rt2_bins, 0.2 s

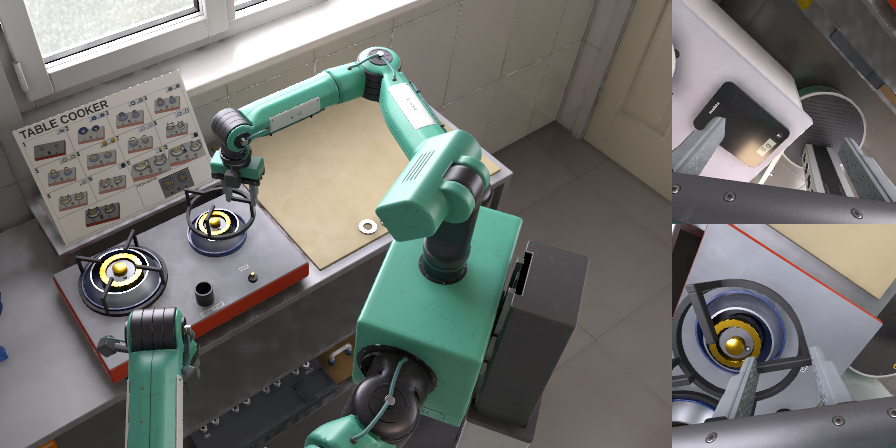R 564 -244 211, -2 -1 -100, -99 -14 2, 50. L 407 311 321, 0 0 -100, 0 -100 0, 110. Base. Camera -19 764 1428, 22 -63 -75, -93 -36 3

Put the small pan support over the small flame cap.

0 134 132 108 128 126 136 163 128 128 128 128 128 128 0 128 128 128
